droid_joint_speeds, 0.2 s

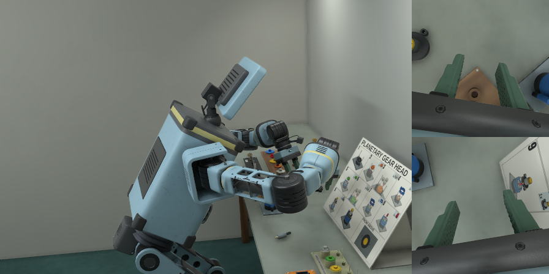R joints 128 67 -86 115 -68 73 -32, 470 -235 934, 6 48 -87, 98 -18 -3, 59. L joints 102 21 -64 114 68 -88 -158, 474 -19 897, 22 -41 -88, -88 -47 0, 43. Torso joints 328. Base. Camera -234 -1737 1645, 18 94 -29, 97 -22 -8

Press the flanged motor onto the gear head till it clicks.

[0.00, 0.00, 0.00, 0.00, 0.00, 0.00, 0.00, 0.46, 0.05, 0.12, 0.06, -0.57, 0.06, 0.12, -0.46, 0.61, 0.000, 0.000, 0.000, 0.00]
